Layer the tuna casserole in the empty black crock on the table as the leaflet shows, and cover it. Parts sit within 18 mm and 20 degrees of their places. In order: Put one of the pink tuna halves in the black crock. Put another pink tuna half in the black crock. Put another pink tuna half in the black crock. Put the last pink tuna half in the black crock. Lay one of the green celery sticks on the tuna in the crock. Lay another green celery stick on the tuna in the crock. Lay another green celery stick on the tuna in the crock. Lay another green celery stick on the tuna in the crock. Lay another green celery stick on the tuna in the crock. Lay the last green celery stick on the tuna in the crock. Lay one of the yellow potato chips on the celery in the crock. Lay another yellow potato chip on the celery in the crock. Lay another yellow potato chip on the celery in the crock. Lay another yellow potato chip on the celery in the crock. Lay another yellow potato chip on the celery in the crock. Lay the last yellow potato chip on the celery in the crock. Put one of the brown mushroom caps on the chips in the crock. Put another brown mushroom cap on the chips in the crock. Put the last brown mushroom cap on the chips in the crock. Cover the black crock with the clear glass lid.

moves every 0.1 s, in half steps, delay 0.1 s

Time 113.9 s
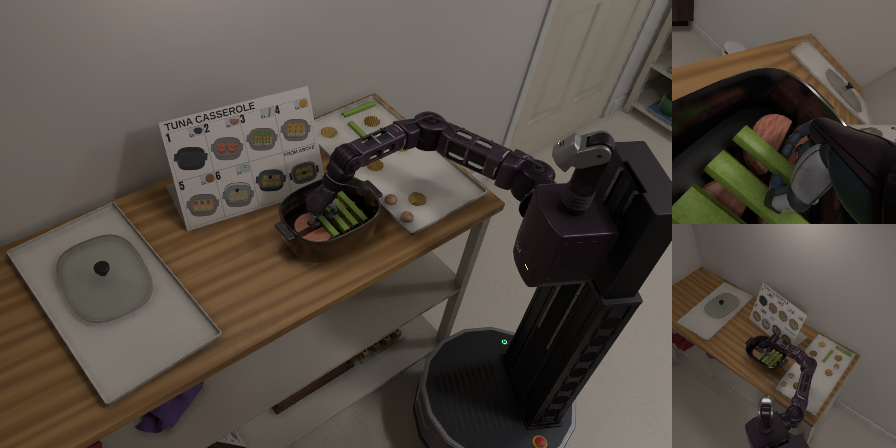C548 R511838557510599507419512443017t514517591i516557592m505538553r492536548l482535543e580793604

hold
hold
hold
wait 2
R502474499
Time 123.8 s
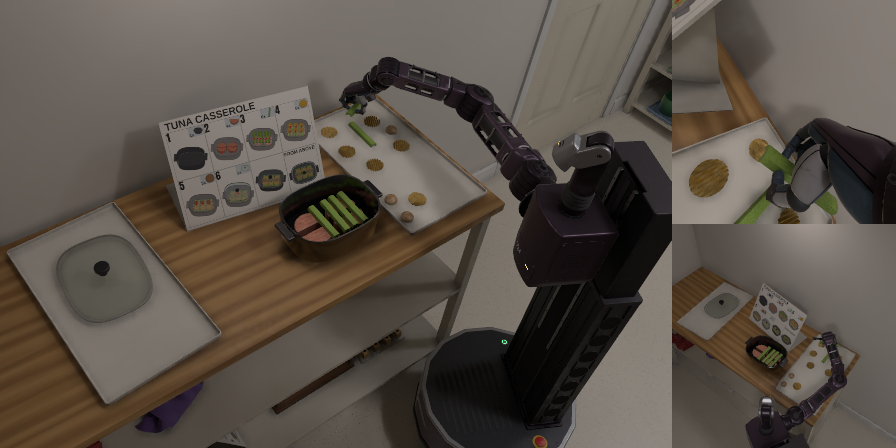C548 R529818645502600499411503546010t515522591i515551593m506537553r491535547l482535543e615790632

R476502384497464497500
R476502386497464497500
R476500386497464497500
R478500385497464497500
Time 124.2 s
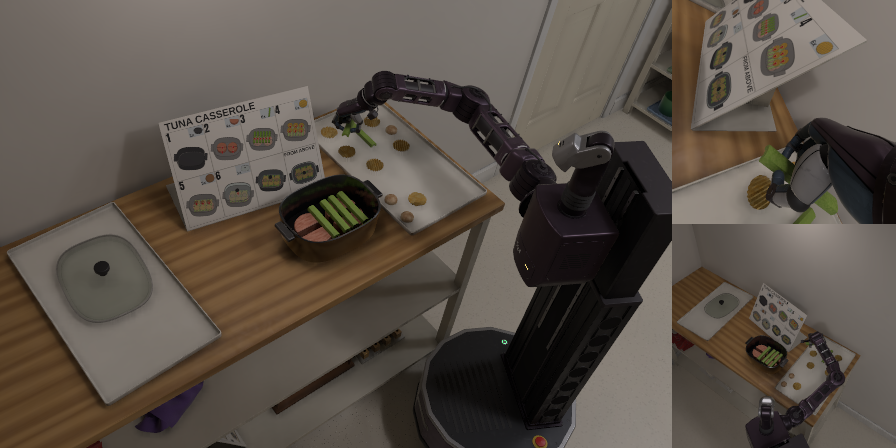C548 R525819624505600499403505525010t515522591i515551593m506537553r491535547l482535543e609789630

R479498387499464496500
R478498385499464496500e461488476
R479500387499466496500e456486471
R479498387499466498500t497504497i502489494r500501500e455486468
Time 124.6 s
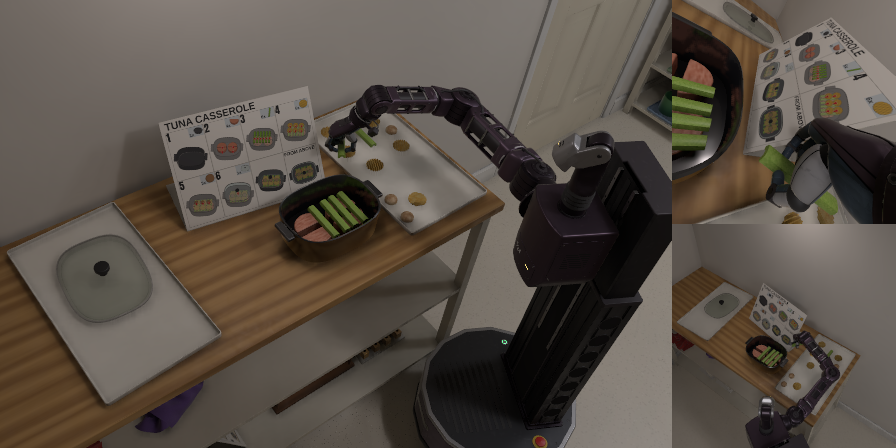C548 R520819599508600500400508497010t515522591i515551593m506537553r491535547l482535543e601787625

R480500385499466498500e449490461
R479498387499468498500e448496457
R479498387499468496500e446498452
R479498387499470498500e447496447
